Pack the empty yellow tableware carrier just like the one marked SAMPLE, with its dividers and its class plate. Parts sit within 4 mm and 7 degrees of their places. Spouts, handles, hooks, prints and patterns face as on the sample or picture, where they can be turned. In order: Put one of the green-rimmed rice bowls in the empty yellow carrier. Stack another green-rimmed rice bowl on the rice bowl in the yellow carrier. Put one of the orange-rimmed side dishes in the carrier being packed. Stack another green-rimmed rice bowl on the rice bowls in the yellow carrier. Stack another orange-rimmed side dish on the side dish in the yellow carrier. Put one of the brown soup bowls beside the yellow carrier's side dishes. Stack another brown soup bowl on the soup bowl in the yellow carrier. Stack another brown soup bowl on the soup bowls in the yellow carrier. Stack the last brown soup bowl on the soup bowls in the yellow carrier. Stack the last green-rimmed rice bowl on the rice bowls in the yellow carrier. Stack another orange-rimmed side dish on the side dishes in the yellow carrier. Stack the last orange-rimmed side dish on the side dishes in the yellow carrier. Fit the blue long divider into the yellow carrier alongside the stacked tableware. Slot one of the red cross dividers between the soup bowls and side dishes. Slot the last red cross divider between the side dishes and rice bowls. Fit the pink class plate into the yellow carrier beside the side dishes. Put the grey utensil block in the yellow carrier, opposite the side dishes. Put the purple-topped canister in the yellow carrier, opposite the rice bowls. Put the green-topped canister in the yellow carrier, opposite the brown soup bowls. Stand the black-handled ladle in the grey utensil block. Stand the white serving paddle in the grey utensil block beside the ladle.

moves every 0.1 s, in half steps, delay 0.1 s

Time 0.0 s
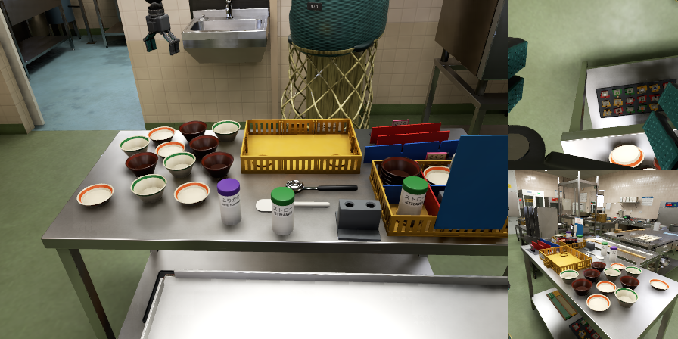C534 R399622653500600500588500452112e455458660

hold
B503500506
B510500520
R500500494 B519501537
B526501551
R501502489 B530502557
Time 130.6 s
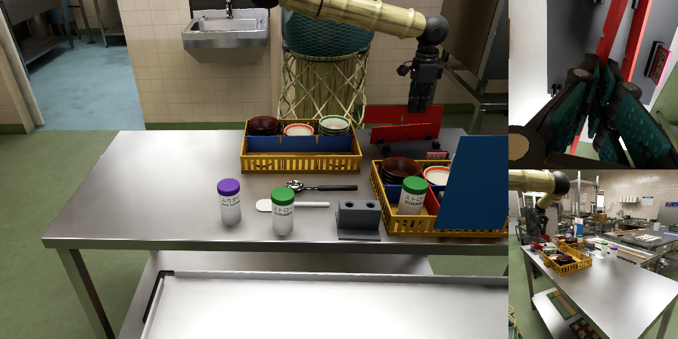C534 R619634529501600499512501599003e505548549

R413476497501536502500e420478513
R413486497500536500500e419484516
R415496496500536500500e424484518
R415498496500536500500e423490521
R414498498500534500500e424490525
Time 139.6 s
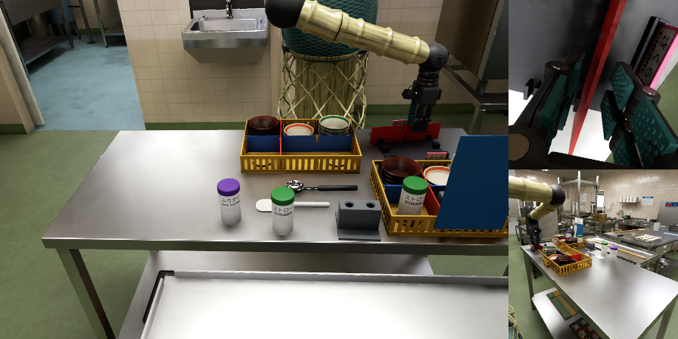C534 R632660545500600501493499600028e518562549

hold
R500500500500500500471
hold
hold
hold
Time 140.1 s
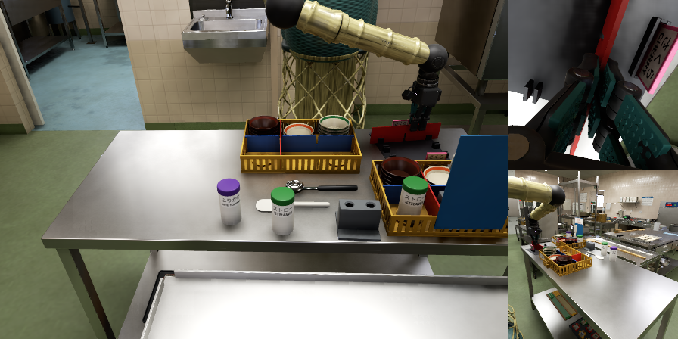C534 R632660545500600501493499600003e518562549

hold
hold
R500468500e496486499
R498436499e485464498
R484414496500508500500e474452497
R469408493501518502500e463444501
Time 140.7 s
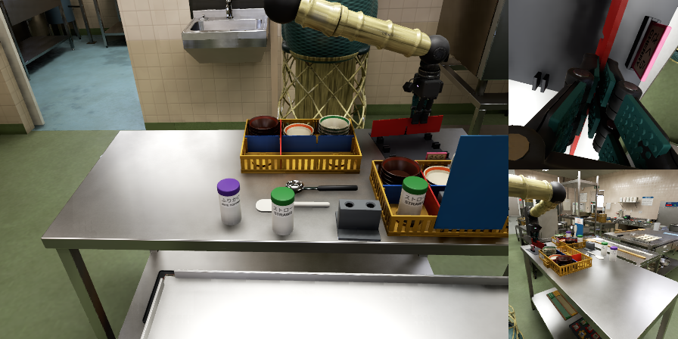C534 R630649544500600500495500600003e515556549

R454412486500526500500e449442503
R447430489500530500500e441456505
R440444487500532500500e440460507
R437464485500534500500e438474508
R439480483500536500500e442482509
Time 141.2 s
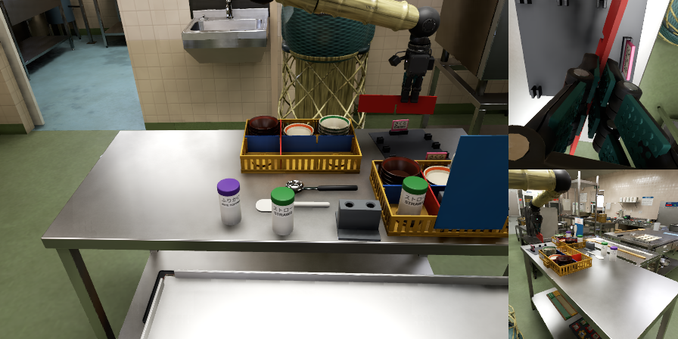C534 R617631541501600500520500598003e502545550

R439488483498536501500e445484510
R437496485498534501500e441492511
R437496485500534500500e443492513
R437498485500536500500e446492514
R439500485498536501500e450490515
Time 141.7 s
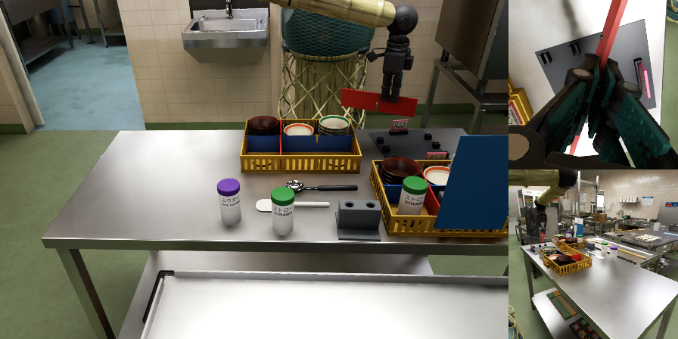C534 R598629536501600498555501583003e482541554

R439500483498534501500e446494516
R437500485500534500500e449494517
R437500485500534500500e449492519
R439500485500534500500e447496520
R439498485500534500500e447500520
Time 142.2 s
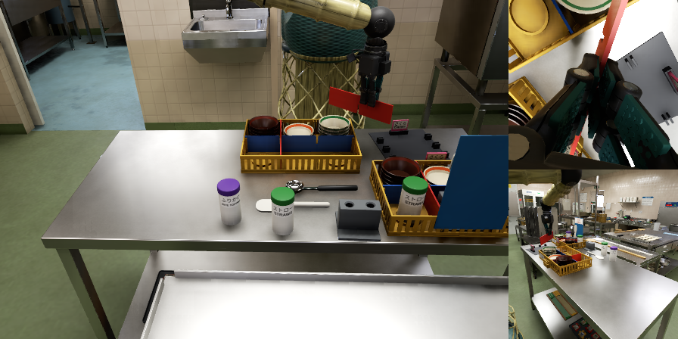C534 R580629531501600497579501561003e467539559

R437500485498536501500e448498522
R437500485498536501500
R439500485498534501500
R439500485499534498500e453500524
R439502485499534498500e448504528
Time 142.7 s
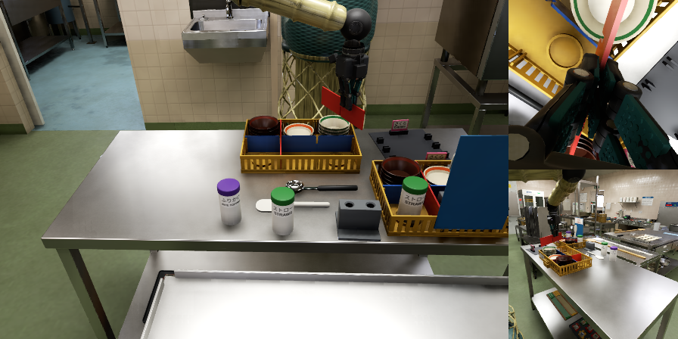C534 R565629527500600496594501534003e456538564

R437504485498534499500e455504526
R439508485498534501500e455504526
R439520485500536500500e457510525
R444536487500532500500
R464544490499520498500
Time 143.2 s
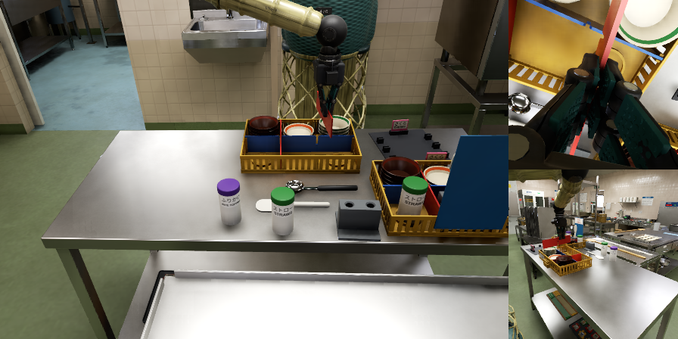C534 R546634523500600495600500498003e441541572

R484544494498510501500
R496528499e499520498
Re496510501
hold
hold
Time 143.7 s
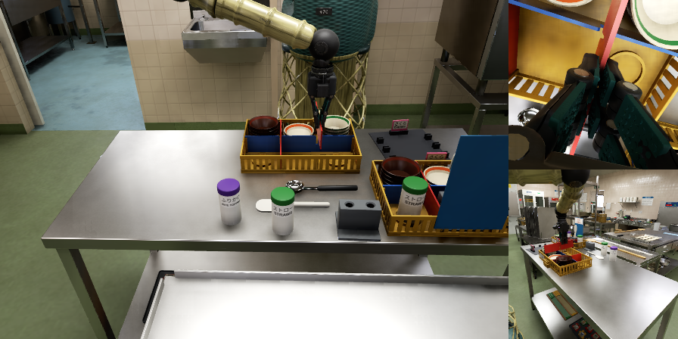C534 R544640522500600494600500494003e440544573

R502502501
R502508501
R502512499
R500512500
R501510504
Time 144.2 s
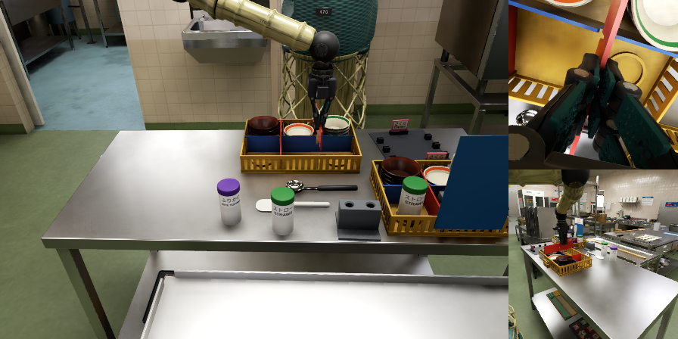C534 R544643522500600494600500494003e441545572

R500510506
R499518504
R501530502502500499500
R501538502506500498500e505528494
R500542500508500498500e507536494
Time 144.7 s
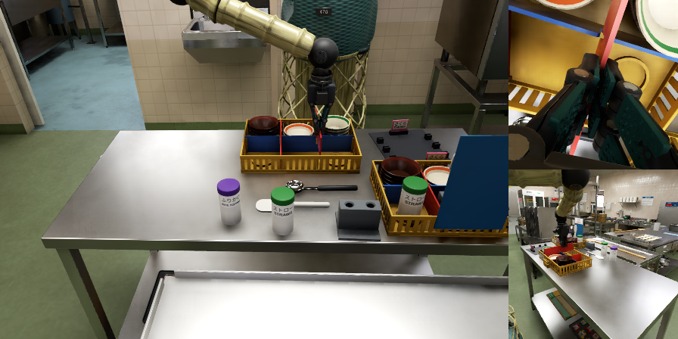C534 R544648522500600494600500494003e441547572

R500544500508500500500e507532494
R500546500506500500500e508530493
R499536498504500499500e507526494
R499526498
R500512500
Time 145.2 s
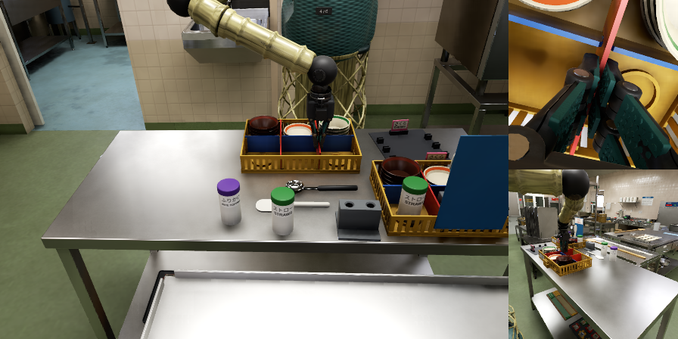C534 R544659521501600500600499493003e443555570

hold
hold
R500500500500500500510
R500500500500500500505
hold
hold
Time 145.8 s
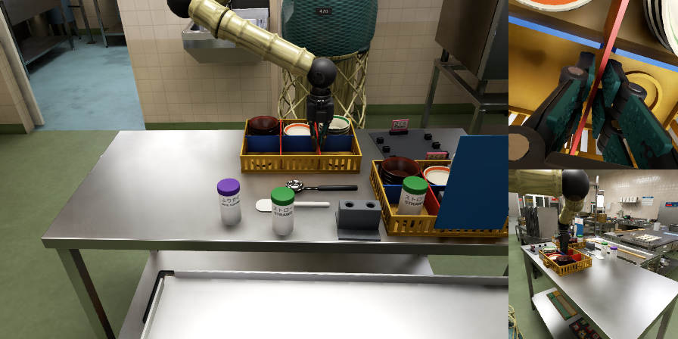C534 R544660522501600500600499493011e443556570

hold
hold
R500464500
R505430503500498500511e490460507
R522418510500486500500e499456502
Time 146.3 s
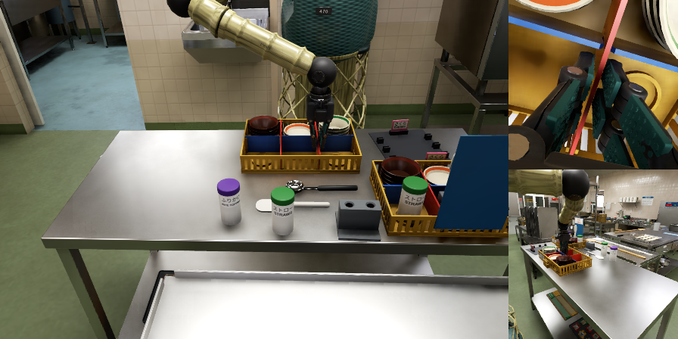C534 R544655521501600500600499494011e442551571

R541428519500474500515e513460494
R552448522500468500500e525470486
R557468525500466500500e535486479
R559482524500464500500e537492478
R557492525500464500500e539494478
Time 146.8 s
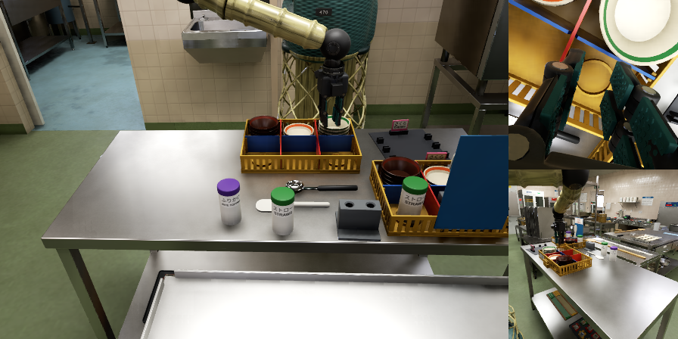C534 R554640527501600499599499517028e447545568

R558496527500464500500e541500477
R559494524500462500500e545502476
R558500527502462499500e544502479
R557500525500464500500e544504479
R557500525500464500500
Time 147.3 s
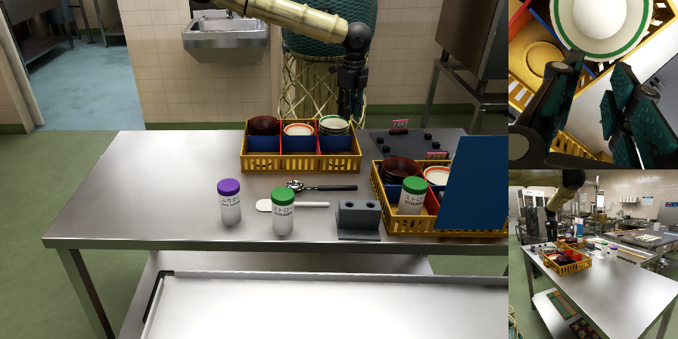C534 R572639534501600500584499554028e461545560

R558500527500464500500
R558502527500464500500e551504481
R557498525500464500500e545508482
R557498525500464500500e551506483
R558500527500464500500e554500484
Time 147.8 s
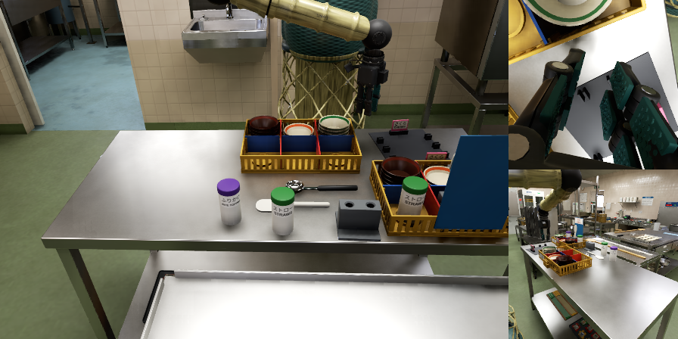C534 R586639541500600500564500577028e472545556

R560502526500464500500e552504485
R559498524499464498500e552504487
R557500525501464498500e549506488
R556502527502464499500e555510488
R557502525500464500500e557504489
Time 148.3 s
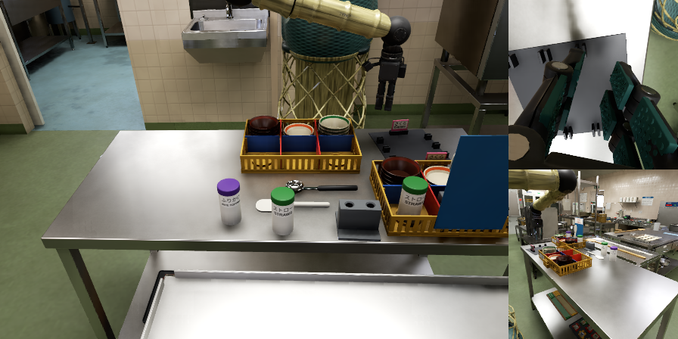C534 R603639548501600500533499594028e487546552

R558508527500464500500e553508490
R557512525500464500500e558512491
R553520524500466500500e552514493
R539534518499474498500e543522496
R524540512499484498500e524528497
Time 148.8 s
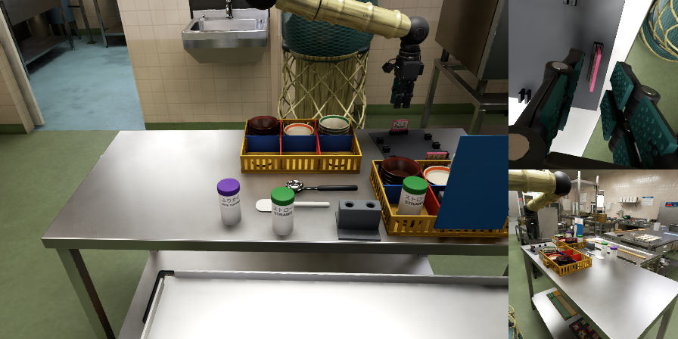C534 R620643556500600501497499600028e505550549

R510526505
R502508501
R500500500
hold
R500504500
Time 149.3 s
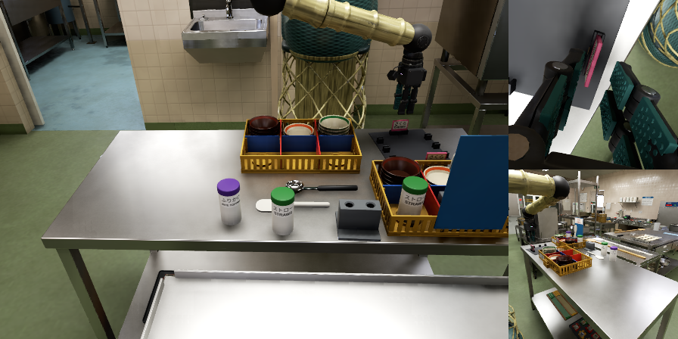C534 R622648556501600501492499600028e507553549

R500522500
R500540500e508524498
R500544500
R500540500e506526500
R500532500e506520500
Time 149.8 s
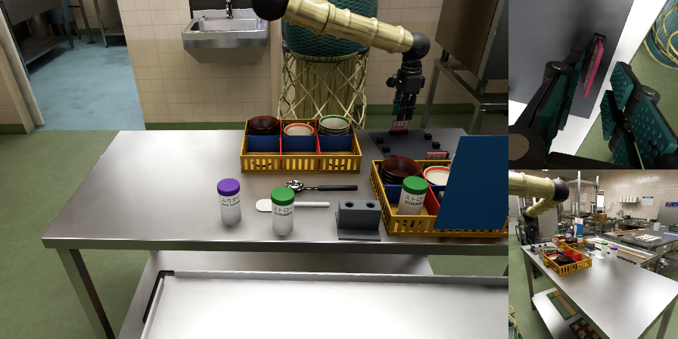C534 R622655556501600501492499600028e508557549

R501524502e506514500
R501512502e500508500
Re500502500
hold
R500498500500500500472
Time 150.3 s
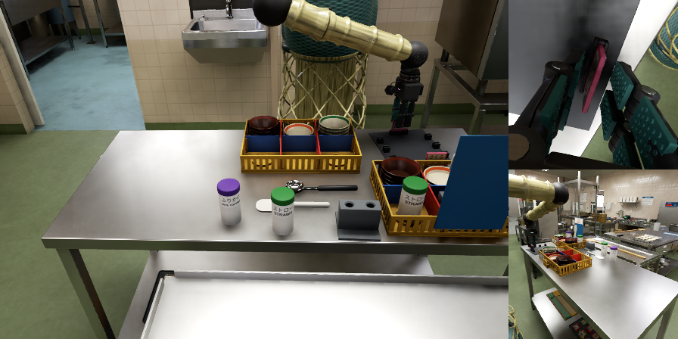C534 R622660556501600501492499600028e509560549

hold
hold
hold
hold
hold
R500468500e494484500
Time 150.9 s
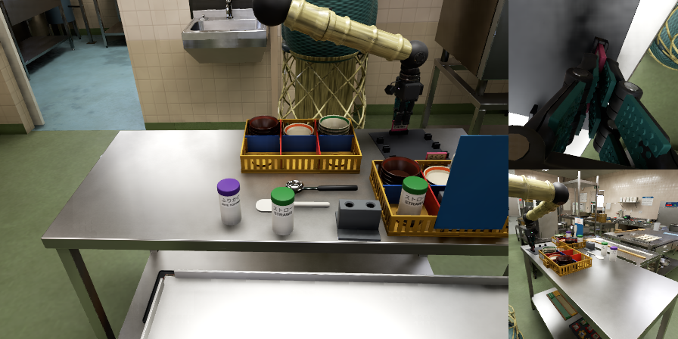C534 R622660556501600501492499600004e509560549

R498436499e487466500
R482418501e471450502
R464414504501502502500e457444504
R443420506e444448508
R429432508503504503500e431452512
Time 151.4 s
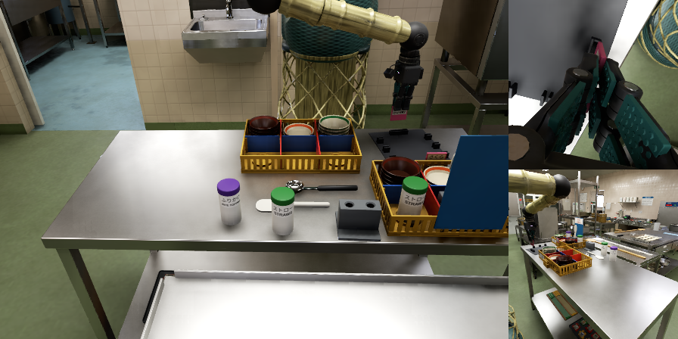C534 R616641557501600500493500600004e499547550

R413454509501504504500e422460517
R403472510501504504500e415470521
R399488511501504504500e411480524
R399498511502506506500e414486526
R398500509502506506500e413486530
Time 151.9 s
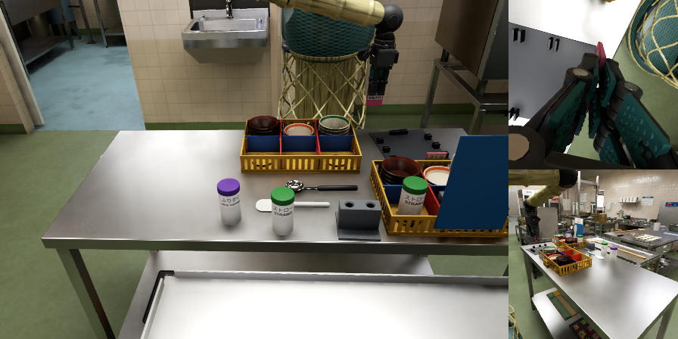C534 R591632559498600500497499600004e475539556

R397500510501504504500e413486536
R397500512499504504500e409490539
R397502512500506506500e414488542
R399502511502506506500e414488547
R401504511501504504500e417492552
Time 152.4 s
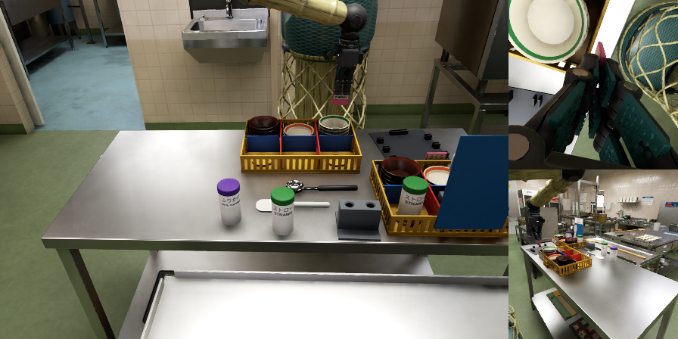C534 R566632562495600500501500600004e455536565

R399508511499504504500e420494555
R401518511500504506500e422504554
R413538509499504504500e435516547
R431556508501504504500e451528533
R457558504e475532516
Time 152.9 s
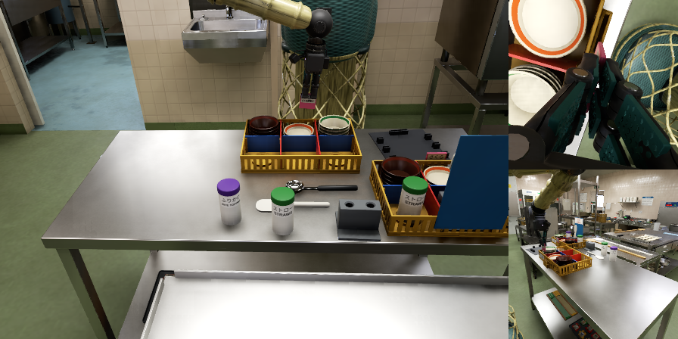C534 R539637565491600500505500600004e432537579

R484550501e492530502
R498528501
R501508502
hold
hold
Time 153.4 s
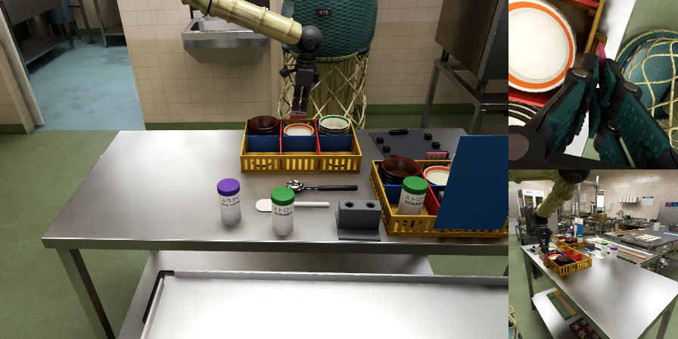C534 R533648565490599501506499600004e429543581

R500504500
R502508499
R502510499
R502508499
R502504501
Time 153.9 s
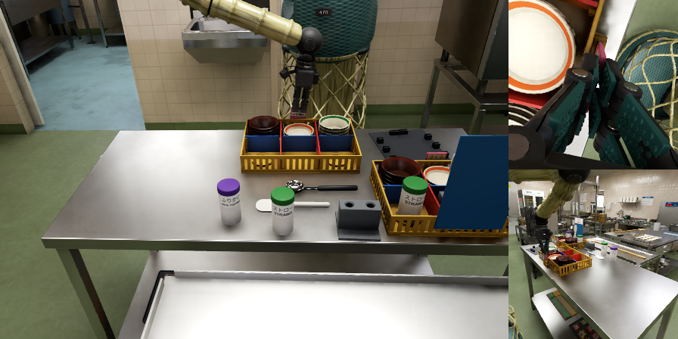C534 R533649565490599501506499600004e429544581

R504502501
R504506501
R502510499499500498500
R498512501499500488500
R494514502498500480500e450530542
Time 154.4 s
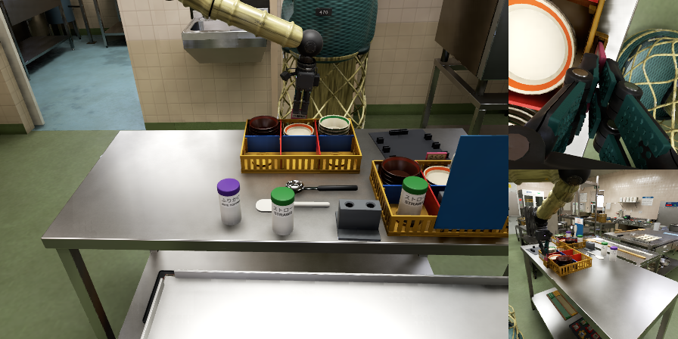C534 R533651565490600501506500600004e430545580

R492512502499500484500e460524535
R492510502e482512516
hold
hold
hold
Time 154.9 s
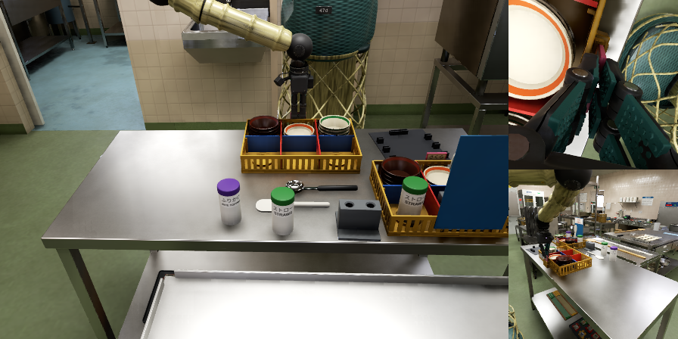C534 R532654565501600500506500600004e422549587

hold
R500500500500500500510
R500500500500500500505
hold
hold
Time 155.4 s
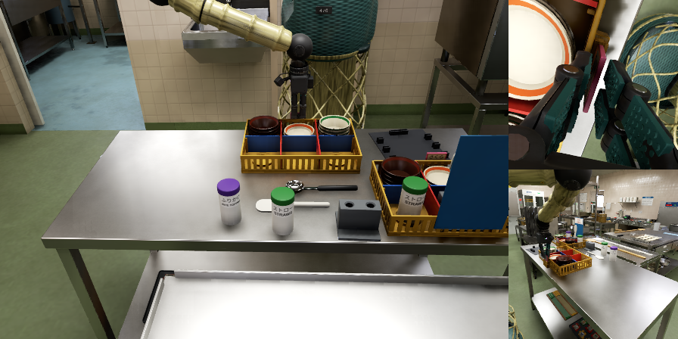C534 R532654565501600500506500600014e422549587

hold
hold
R500470500
R500444494500500500512e493466511
R508446464e506468498
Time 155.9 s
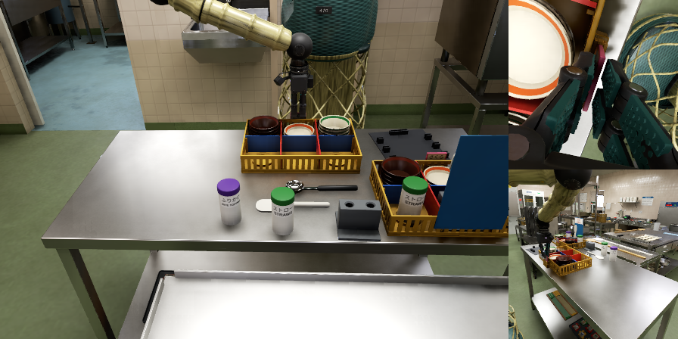C534 R532651565501600500506500600011e422547587

R517464430502500499527e522478481
R522480404e533486469
R522494398500502500516e541498463
R522498398e543504462
R522498398498500501510e547506461
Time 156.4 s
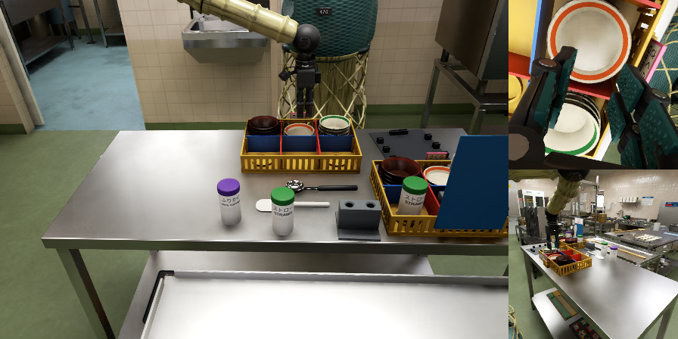C534 R536642543501600501507499600051e430543580

R521500396e546506464
R521498394498502501505e547510463
R521498396e551514462
R522498398e552508464
R524502397e554510465
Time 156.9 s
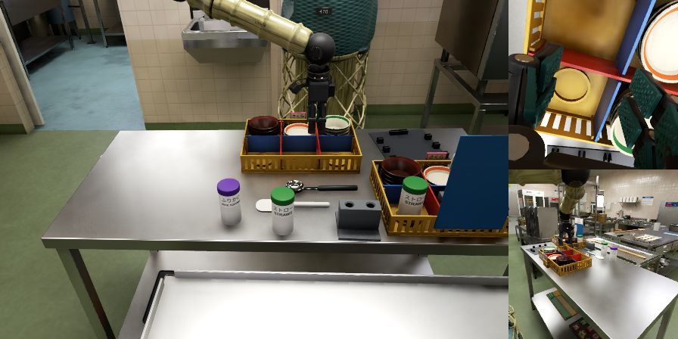C534 R542642515501600502508498600065e444545569

R523500395e560512463
R521500396498502501500e561516465
R522498398e563518467
R522500398e568520467
R523498395e574522468
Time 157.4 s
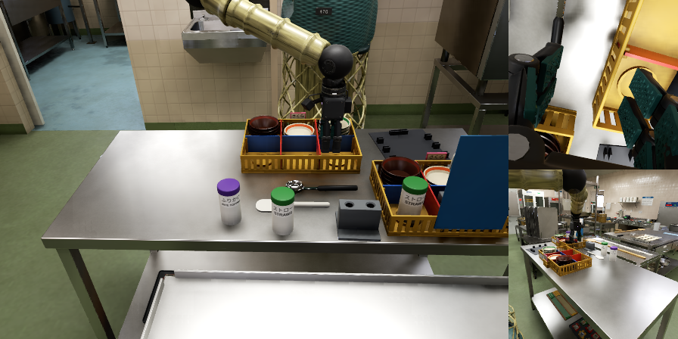C534 R548641486501600502508498600065e462550560

R521500396496502501500e580522468
R521502396
R521500396e597528469
R522500398e605534475
R521504408e610534478
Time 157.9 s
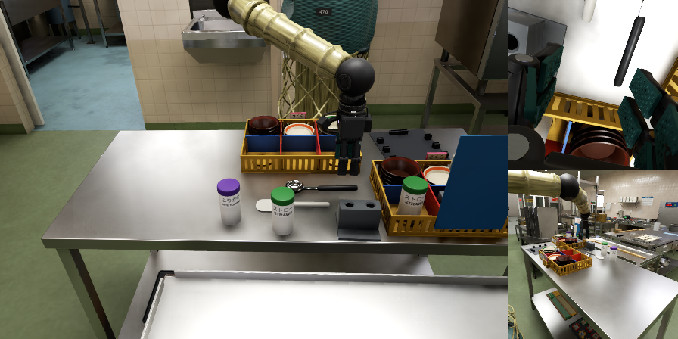C534 R554641460501600502509498600065e482555553

R516504420e610530484
R513510431497502503500e614538491
R512522449
R509530466
R502520485
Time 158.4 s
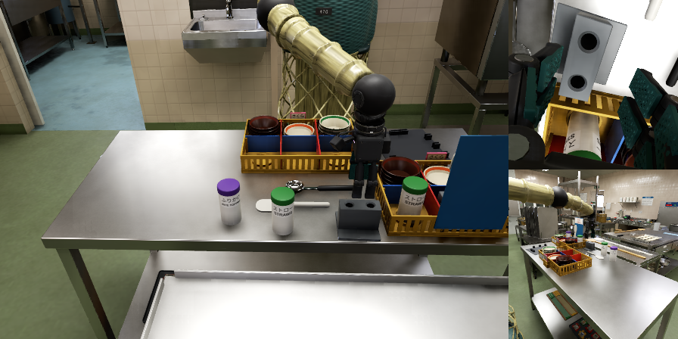C534 R558645439501600502510498599065e519568550

hold
hold
hold
R500526500
R500548500
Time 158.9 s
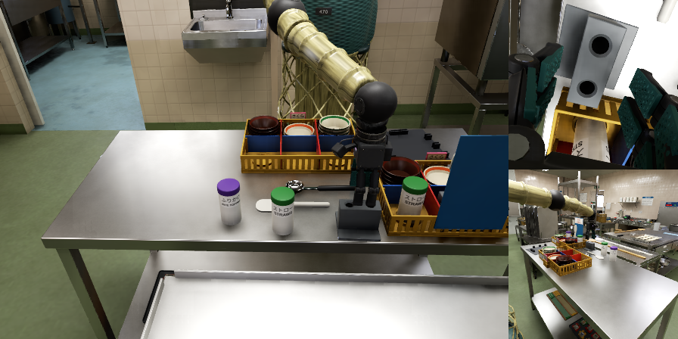C534 R558646438500600501510499599065e520569550

R500554500
R500546500
R501536502
R501524502
R502512499
